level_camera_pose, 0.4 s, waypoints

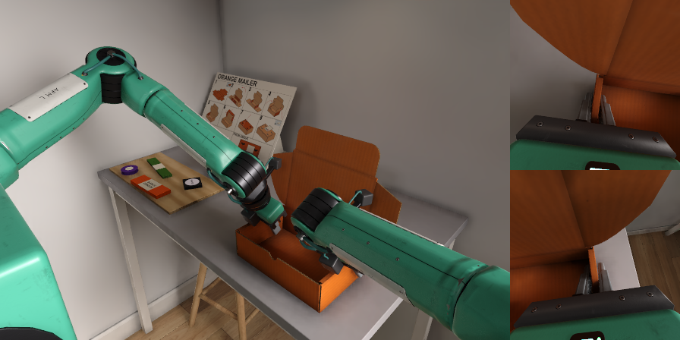R 189 491 544, 44 83 33, 69 -8 -72, 13. L 31 501 707, 29 88 38, 68 9 -73, 13. Base. Camera 525, -1 44 90, 100 2 0
R547623386544583533569492428013 L508625427529588538568509427013 B500500500

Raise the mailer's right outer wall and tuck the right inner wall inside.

R547628386545583532569490428010 L508626427530587539568509427011
